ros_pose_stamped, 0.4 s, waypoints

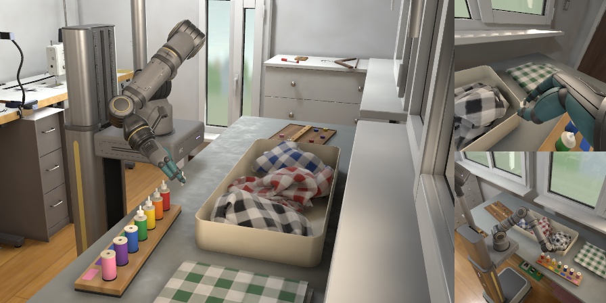R 333 -417 165, 55 32 -77, 50 -87 0, 5, tips 14 25 104, 13 49 105, 6 37 55. Base. Camera 733 -1362 580, -27 91 -32, 95 30 2
pose: {position: {x: 0.3330, y: -0.4166, z: 0.1651}, orientation: {x: -0.910, y: -0.242, z: -0.325, w: 0.087}}
gripper: {position: 0.0052}
thumb: {thumb_x: 0.0136, thumb_y: 0.0253, thumb_z: 0.1043}
index: {index_x: 0.0133, index_y: 0.0493, index_z: 0.1055}
middle: {middle_x: 0.0057, middle_y: 0.0371, middle_z: 0.0546}
base: {forward: 0.0000, left: 0.0000, turn_left: 0.000}

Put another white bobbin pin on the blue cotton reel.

pose: {position: {x: 0.2734, y: -0.5068, z: 0.1513}, orientation: {x: -0.935, y: -0.097, z: -0.338, w: 0.033}}
gripper: {position: 0.0000}
thumb: {thumb_x: 0.0148, thumb_y: 0.0342, thumb_z: 0.1025}
index: {index_x: 0.0143, index_y: 0.0407, index_z: 0.1025}
middle: {middle_x: 0.0057, middle_y: 0.0371, middle_z: 0.0552}
base: {forward: 0.0000, left: -0.0001, turn_left: 0.000}
